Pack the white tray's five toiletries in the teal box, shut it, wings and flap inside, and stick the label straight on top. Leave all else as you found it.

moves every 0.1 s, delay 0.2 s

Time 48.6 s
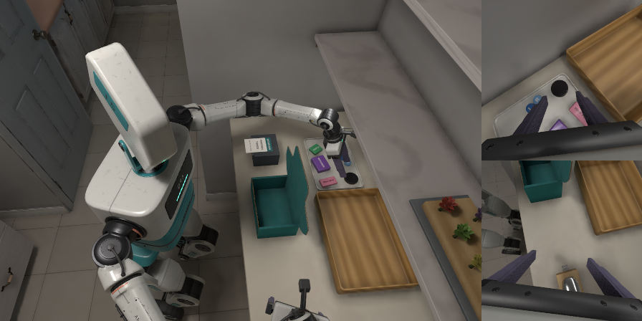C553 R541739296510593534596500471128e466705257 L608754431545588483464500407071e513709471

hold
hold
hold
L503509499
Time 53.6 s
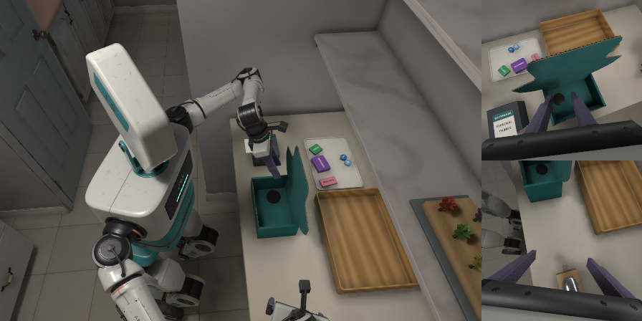C553 R541739295510593535596500471128e466705257 L533720403539591489491492401043e508685480

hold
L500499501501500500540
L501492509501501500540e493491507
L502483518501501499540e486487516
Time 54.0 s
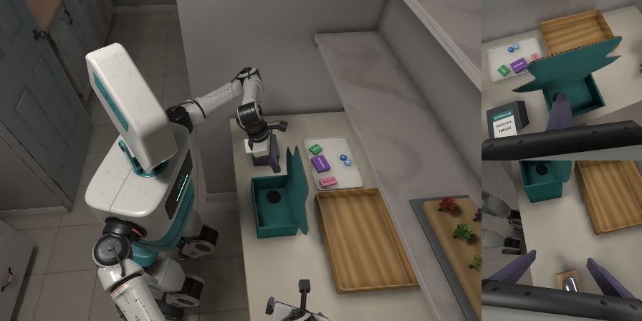C553 R541739296510593535596500472128e466705257 L533720403539591489491492401000e508685481

L503475529501501499540e481490521
L506473537502500499540
L513478543502498499540
L521487545503495499523
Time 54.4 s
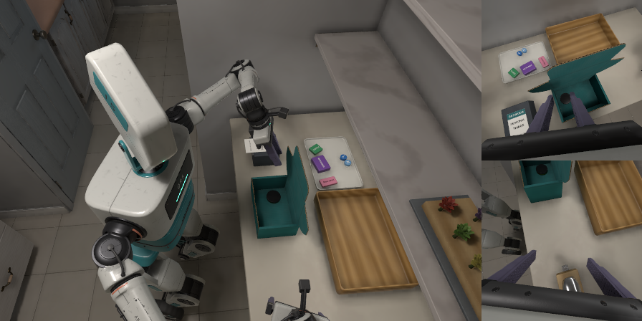C553 R541739296510593535596500472128e466705257 L534712413540591490490494401051e503681487

L529502541503491500500
L534516535502489501500
L536527528501489501500
L536533522501489500500
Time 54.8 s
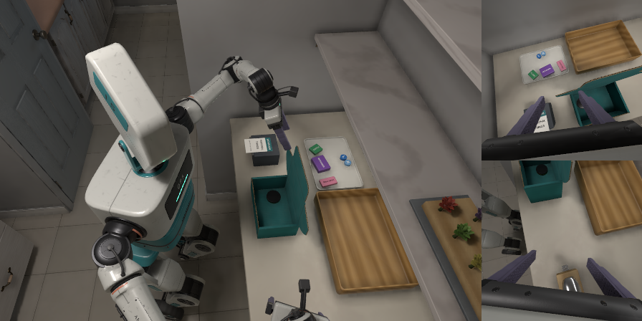C553 R541739296510593535596500472128e466705257 L544709432541591497499497400085e495683495

L535536516501490500500
L535539512501491501500
L535541509501491501500
L533542506500492500500e510507491
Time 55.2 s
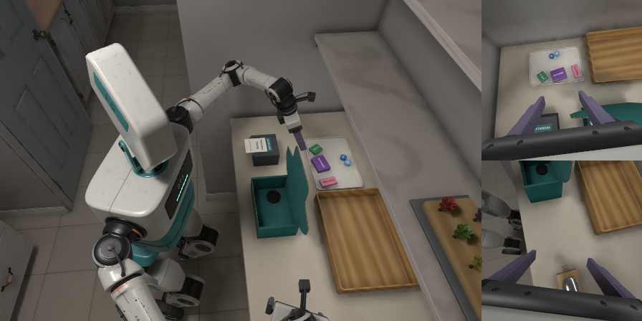C553 R541739296510593534596500471128e466705257 L560723441539592504515498401085e494689496

L532542504500493500500e512510490
L532542503500494500500e513516487
L530544501500494501500e514517485
L527541499500495501500e514514484
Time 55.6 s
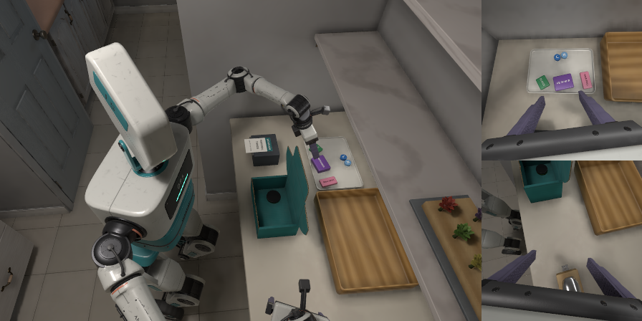C553 R541739296510593534596500471128e466705257 L574741445536593509526499404085e499693493

L521533498500497500500e510509488
L514524498e506508492
L507512498500499499500
hold
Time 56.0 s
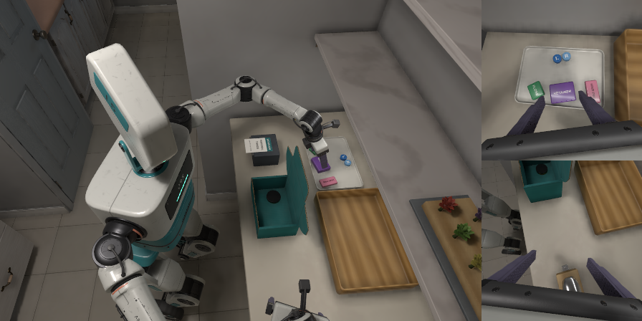C553 R541739295510593534596500471128e466705257 L584756445533594511532500405085e504699486

hold
hold
L503509501500501500500
L505518501
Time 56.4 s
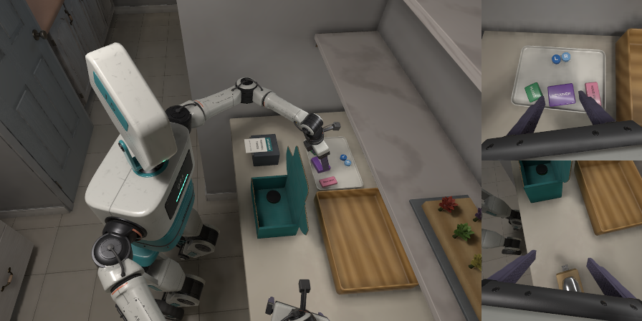C553 R541739296510593535596500472128e466705257 L586759445534593512533500406085e505700485

L505521501500501500500
L504517501
L502510501
L501503500
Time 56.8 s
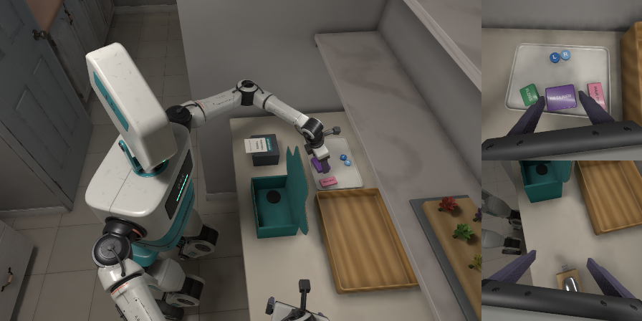C553 R541739296510593535596500472128e466705257 L587766445534594511532500405085e506702484

hold
L500500500500500500460
L500500500500500500460
L500500500500500500460
L499500500500500500460
